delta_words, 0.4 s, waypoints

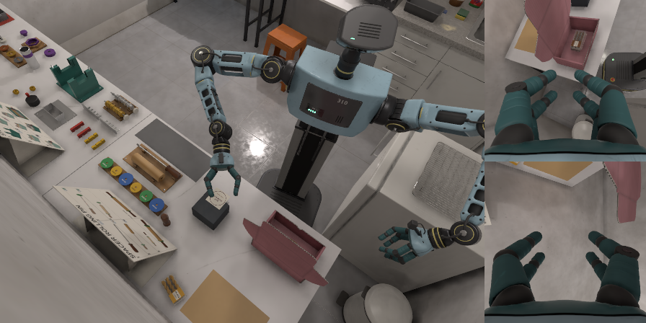R 0 920 461, 8 31 -95, 99 -9 5, 66, tips 19 -41 131, 19 41 131, -19 42 131, -19 -42 131. L 529 933 291, -67 74 4, 30 22 93, 25, tips 19 21 131, 19 -21 131, -19 -21 131, -19 21 131. Base. Camera 1253, 6 84 54, 100 -7 0

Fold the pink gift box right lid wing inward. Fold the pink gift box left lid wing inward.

R left 26 down 79 away 54 tipaway 24 cw 36 tipright 54 open 1t500500500i500500500m500499500r500500500 L right 0 tipaway 0 open 1t500500500i500499501m500499501r500501501 B500500500
